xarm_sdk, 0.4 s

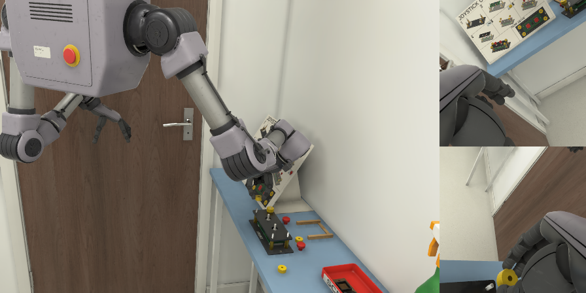R 378 -373 910, 1 -1 -100, -7 100 -1, 17, tips 15 29 124, 22 61 125, 5 60 126, -12 42 56, -28 39 51. L 320 189 1018, 0 -1 -100, -70 72 0, 96, tips 15 12 123, 26 -105 124, 5 -106 125, -16 -106 122, -40 -102 103. Base. Camera -721 -684 1484, 87 37 -34, 41 -91 6
right.set_servo_cartesian([378.4, -373.4, 910.4, -179.6, 0.3, -176.1])
right.set_gripper_position(149)
right.move_thumb(15.1, 28.7, 124.1)
right.move_index(21.7, 60.6, 125.4)
right.move_middle(5.0, 60.4, 125.7)
right.move_ring(-11.7, 42.1, 56.3)
right.move_little(-27.5, 39.2, 51.2)
left.set_servo_cartesian([319.6, 189.2, 1018.4, -179.8, -0.2, -135.8])
left.set_gripper_position(850)
left.move_thumb(15.0, 12.0, 123.1)
left.move_index(25.9, -105.4, 124.4)
left.move_middle(5.0, -106.2, 125.3)
left.move_ring(-16.1, -106.4, 121.7)
left.move_little(-39.7, -102.0, 103.2)
base.move(0.0, 0.0, 0.0)

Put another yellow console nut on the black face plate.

right.set_servo_cartesian([375.8, -374.4, 907.8, -179.8, -0.1, -174.8])
right.set_gripper_position(20)
right.move_thumb(17.0, 46.7, 118.7)
right.move_index(20.7, 51.1, 122.3)
right.move_middle(5.0, 51.0, 122.1)
right.move_ring(-11.7, 42.8, 55.6)
right.move_little(-27.2, 39.0, 51.2)
left.set_servo_cartesian([319.9, 189.5, 1018.6, -179.9, -0.2, -135.8])
base.move(0.0, -0.1, 0.0)
